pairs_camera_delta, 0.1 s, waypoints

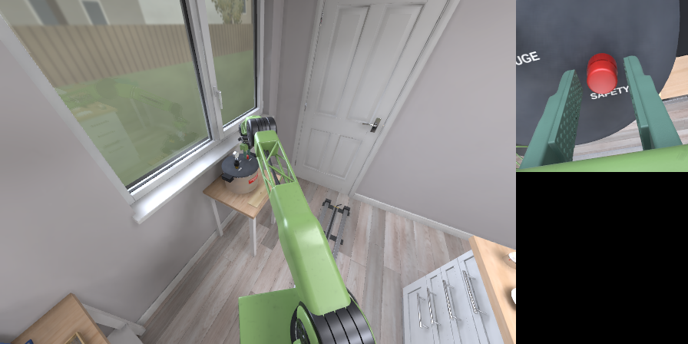R -87 -120 1377, 0 75 66, 52 -56 65, 38. Base. Head -8 41. Camera 1048, 0 -76 -66

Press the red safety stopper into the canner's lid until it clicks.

position x=+0 y=-11 z=-10 rotation rx=-0.5 ry=+0.1 rz=+0.1 | base forward=+0 left=+0 turn_left=+0.0 | head pan=+0.2 tilt=+0.0
